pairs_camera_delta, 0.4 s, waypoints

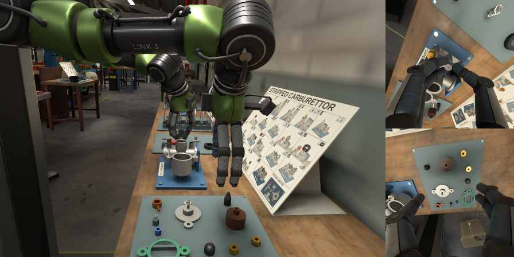R 55 66 436, -5 96 28, 7 29 -96, 99, tips 0 -59 145, 12 57 147, -12 57 147. L -39 26 754, -6 96 28, 82 -11 56, 7, tips 0 13 145, 12 -11 147, -12 -12 147. Base. Camera 331, 6 -96 -28

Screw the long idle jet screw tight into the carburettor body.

R: position x=+1 y=+0 z=+1 grip=+1 thumb thumb_x=+0 thumb_y=+0 thumb_z=+0 index index_x=+0 index_y=+1 index_z=+0 middle middle_x=+0 middle_y=+1 middle_z=+0 | L: position x=+0 y=+1 z=+1 rotation rx=+2.1 ry=-26.5 rz=-8.0 grip=-7 thumb thumb_x=+0 thumb_y=-7 thumb_z=-3 index index_x=+0 index_y=+7 index_z=-3 middle middle_x=+0 middle_y=+8 middle_z=-3 | base forward=+0 left=+0 turn_left=+0.0
